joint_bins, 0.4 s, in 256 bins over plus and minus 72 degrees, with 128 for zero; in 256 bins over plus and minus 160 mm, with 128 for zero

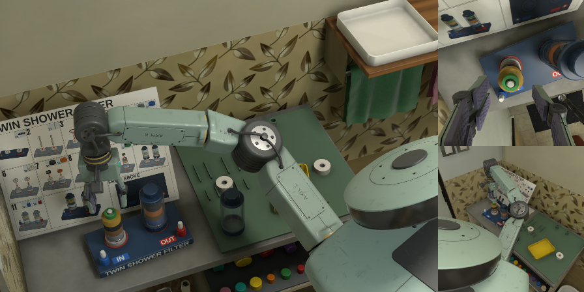R joints 11 116 -84 65 -68 106 -82, 752 254 167, -1 0 -100, -62 -78 0, 58. Torso joints 606. Base. Camera -268 741 1443, 55 -44 -71, -66 -75 -3

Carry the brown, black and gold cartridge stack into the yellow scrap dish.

128 126 127 130 127 126 129 124 128 128 128 128
